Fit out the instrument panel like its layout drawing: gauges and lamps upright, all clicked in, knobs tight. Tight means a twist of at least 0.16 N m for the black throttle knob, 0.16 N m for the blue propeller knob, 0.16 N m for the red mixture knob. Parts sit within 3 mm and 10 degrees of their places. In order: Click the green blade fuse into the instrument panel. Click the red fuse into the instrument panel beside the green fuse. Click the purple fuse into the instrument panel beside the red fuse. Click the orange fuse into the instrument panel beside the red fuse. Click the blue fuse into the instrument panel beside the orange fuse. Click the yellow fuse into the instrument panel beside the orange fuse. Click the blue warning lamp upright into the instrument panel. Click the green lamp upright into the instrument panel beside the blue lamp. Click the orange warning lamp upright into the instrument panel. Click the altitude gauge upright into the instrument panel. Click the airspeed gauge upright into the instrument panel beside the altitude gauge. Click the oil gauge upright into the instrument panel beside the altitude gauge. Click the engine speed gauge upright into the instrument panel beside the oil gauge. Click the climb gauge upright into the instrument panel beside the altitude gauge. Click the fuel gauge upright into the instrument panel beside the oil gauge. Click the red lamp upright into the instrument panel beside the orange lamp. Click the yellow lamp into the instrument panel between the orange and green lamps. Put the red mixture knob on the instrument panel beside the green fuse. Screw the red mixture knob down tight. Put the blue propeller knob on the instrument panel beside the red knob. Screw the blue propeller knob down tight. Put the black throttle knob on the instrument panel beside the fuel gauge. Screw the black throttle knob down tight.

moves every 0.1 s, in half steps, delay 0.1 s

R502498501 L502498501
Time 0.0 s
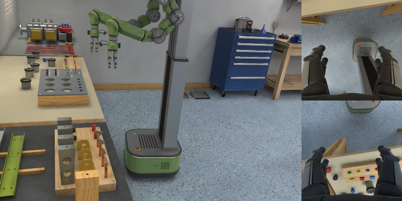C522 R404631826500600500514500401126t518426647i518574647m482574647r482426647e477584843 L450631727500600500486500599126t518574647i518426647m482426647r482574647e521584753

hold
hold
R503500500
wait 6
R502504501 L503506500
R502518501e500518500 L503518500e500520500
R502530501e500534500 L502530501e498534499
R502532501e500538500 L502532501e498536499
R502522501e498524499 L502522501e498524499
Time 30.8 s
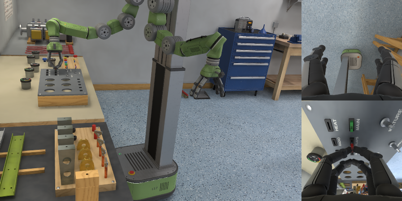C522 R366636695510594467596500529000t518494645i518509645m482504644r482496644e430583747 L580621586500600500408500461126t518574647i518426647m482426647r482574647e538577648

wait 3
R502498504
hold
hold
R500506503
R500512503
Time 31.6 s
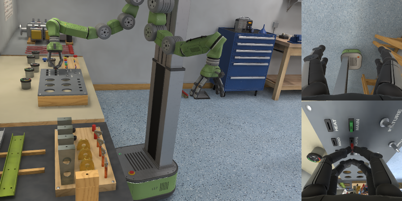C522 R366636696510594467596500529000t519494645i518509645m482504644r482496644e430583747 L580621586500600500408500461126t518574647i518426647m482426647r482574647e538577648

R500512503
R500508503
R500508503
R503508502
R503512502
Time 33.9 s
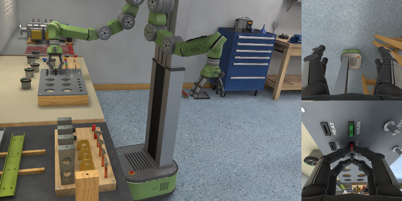C522 R366640696510594467596500529005t518490645i518511645m482508645r482492645e431585747 L580621586500600500408500461126t518574647i518426647m482426647r482574647e538577648

R500490503
R500480503
R503472507t500498500i500501500m500503500r500497500
R507468525t500496501i500504501m500506501r500494501
R513470547t500496501m500506501r500493501
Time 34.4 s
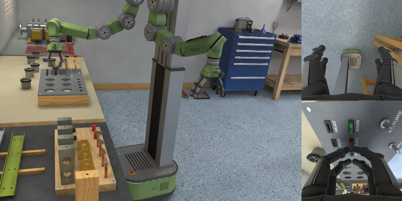C522 R367634699510594467596500529010t518487646i518513646m482511645r482489645e431584748 L580621586500600500408500461126t518574647i518426647m482426647r482574647e538577648

R518476570t500497501i500504501m500505501r500495501
R523484588t500498501r500497501
R526490598m500502501
R525494602t500499500
R525498602
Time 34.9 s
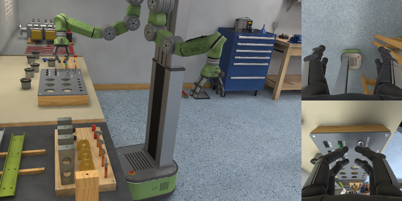C522 R373630720509594467596501529015t518485647i518516646m482516647r482485647e440587759 L580621587500600500408500461126t518574647i518426647m482426647r482574647e538577648

R525502602
R526504603
R526506603
R526512603
R524522599
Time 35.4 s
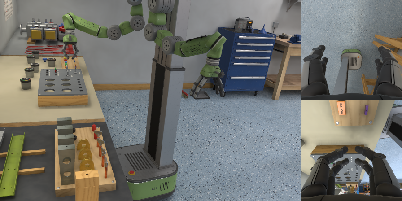C522 R379631748509594467596501529015t518484646i518516646m482516647r482485647e449587768 L580621586500600500408500461126t518574647i518426647m482426647r482574647e538577648

R521534580e519498519 Le500502500
R515542558
R508538533
R505530514
R502520504
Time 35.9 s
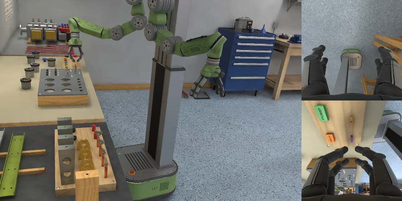C522 R383641761510594467596500529015t518484646i518516646m482516647r482485647e452589771 L580621587500600500408500461126t518574647i518426647m482426647r482574647e538577648

R500512503
hold
R502502501
hold
hold
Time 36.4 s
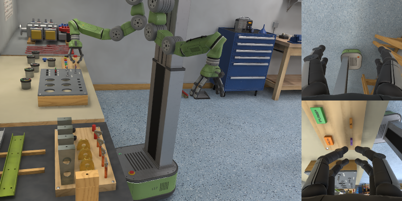C522 R383643761510594467596500529015t518484646i518516646m482516647r482485647e453589771 L580621587500600500408500461126t518574647i518426647m482426647r482574647e538577648

hold
hold
hold
R499500502
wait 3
R502512501
R502524501500502500500
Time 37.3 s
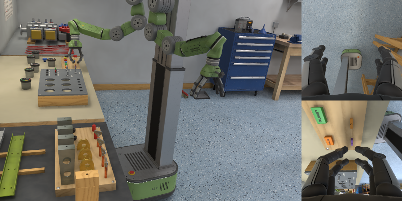C522 R383644761510594467596500529015t518484646i518516646m482516647r482485647e452590771 L580621587500600500408500461126t518574647i518426647m482426647r482574647e538577648

R500528500
R502524501
R502518501
R500510503
hold
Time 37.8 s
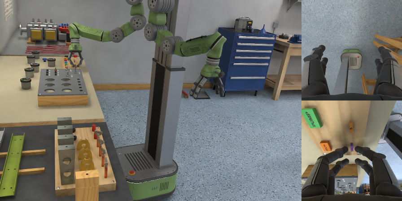C522 R383649761510594467596500528015t518484646i518516646m482516647r482485647e453592771 L580621587500600500408500461126t518574647i518426647m482426647r482574647e538577648

hold
Rt500503500i500498500m500497500r500503500
Rt500505500i500495500m500495500r500505500
Rm500494500r500505500
R502502501t500505500i500495500m500494500r500505500
Rt500505500i500495500m500494500r500505500
